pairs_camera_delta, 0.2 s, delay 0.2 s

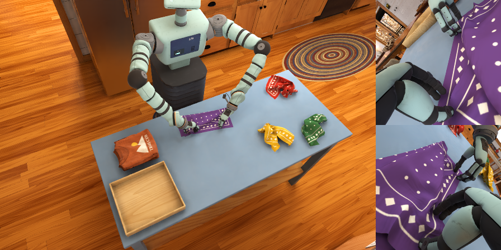R 15 37 1486, -2 56 83, 97 -20 16, 41, tips 13 12 104, 18 65 105, 4 67 105. L 206 -5 1519, -10 64 76, 55 -60 58, 20, tips 13 -23 105, 18 -56 105, 4 -56 105. Base. Camera 2098, 3 -57 -82

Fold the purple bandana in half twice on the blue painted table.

R: position x=+0 y=+2 z=+2 rotation rx=+0.1 ry=+0.1 rz=-0.1 grip=-1 thumb thumb_x=+0 thumb_y=+1 thumb_z=+0 middle middle_x=+0 middle_y=+0 middle_z=+0 | L: position x=+4 y=+1 z=+1 grip=+5 thumb thumb_x=-3 thumb_y=+6 thumb_z=+1 index index_x=+0 index_y=+0 index_z=+0 middle middle_x=+0 middle_y=+1 middle_z=+0 | base forward=+0 left=+0 turn_left=+0.0
